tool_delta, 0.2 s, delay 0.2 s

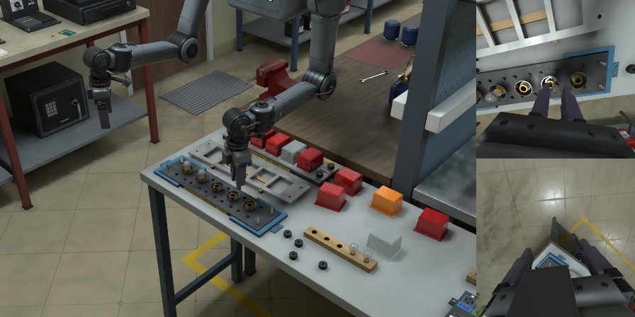R -448 946 1642, 0 100 0, -13 0 99, 94. L -11 1055 1434, 1 100 0, 45 -1 -89, 25. Base. Camera 1154, -1 56 83, 100 1 0

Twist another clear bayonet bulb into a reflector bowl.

R500500500 L464429509501500485498
